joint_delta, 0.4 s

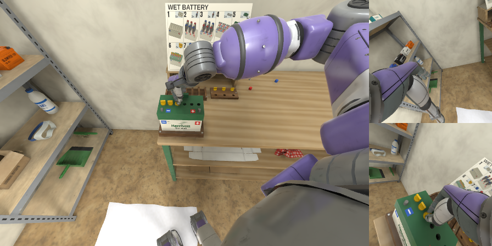R joints 118 59 -110 127 50 -66 77, 463 -181 1021, -1 0 -100, 100 3 -1, 0, tips 15 39 124, 16 56 125, 7 44 65, -10 41 57. L joints 3 54 49 134 69 -98 14, 330 398 1095, 0 0 -100, -100 0 0, 96, tips 15 12 123, 21 -106 124, 4 -106 125, -13 -107 122. Torso joints 487. Base. Head -27 53. Camera 121 -34 1370, 53 -28 -80, -46 -89 0

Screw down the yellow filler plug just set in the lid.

R458339556436570160963500t502511496i502488496m500501498r500501499 L501501501501502499502500 B500500500 E500500
